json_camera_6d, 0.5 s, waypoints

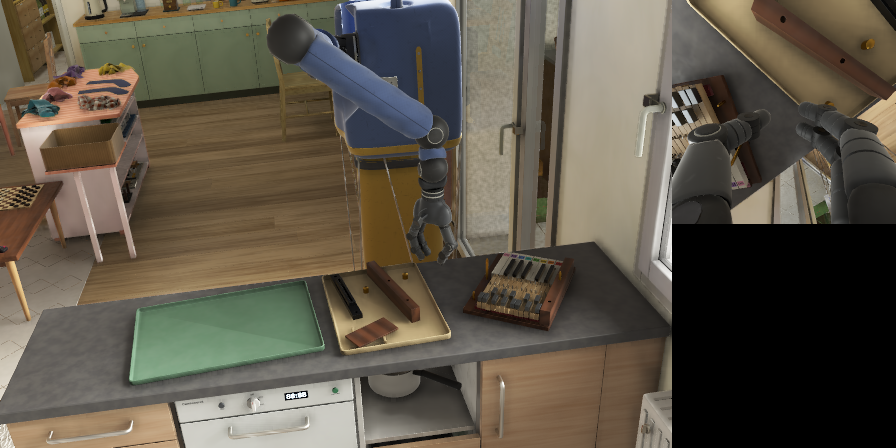R 269 84 1996, 6 88 48, -74 -28 61, 35, tips 0 -29 176, 15 28 178, -15 28 178. Base. Camera 1131, -8 -89 -45
{"arm": {"position": [0.269, 0.084, 1.996], "rotation": [-0.666, 0.392, -0.634, -0.743, -0.280, 0.608], "gripper": 0.035, "thumb": [0.000, -0.029, 0.176], "index": [0.015, 0.028, 0.178], "middle": [-0.015, 0.028, 0.178]}, "base": [0.000, 0.000, 0.000]}

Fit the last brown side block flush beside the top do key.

{"arm": {"position": [0.183, 0.092, 2.008], "rotation": [0.048, 0.448, -0.893, -0.998, 0.056, -0.025], "gripper": 0.035, "thumb": [0.000, -0.030, 0.176], "index": [0.015, 0.028, 0.178], "middle": [-0.015, 0.028, 0.178]}, "base": [0.000, 0.000, 0.000]}
